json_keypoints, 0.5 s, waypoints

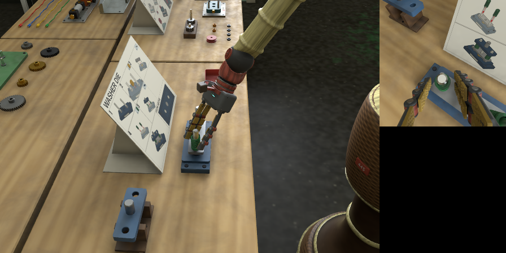R 681 -206 89, 53 13 -84, 23 -97 -1, 49. Camera 955 633 874, -22 -74 -64, -95 31 -3
{"arm": {"points": [617.1, -221.6, 189.5, 673.1, -172.7, 89.3, 688.6, -239.4, 88.8]}}

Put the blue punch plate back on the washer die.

{"arm": {"points": [635.9, -210.2, 247.7, 689.7, -159.8, 147.5, 707.8, -222.8, 147.0]}}
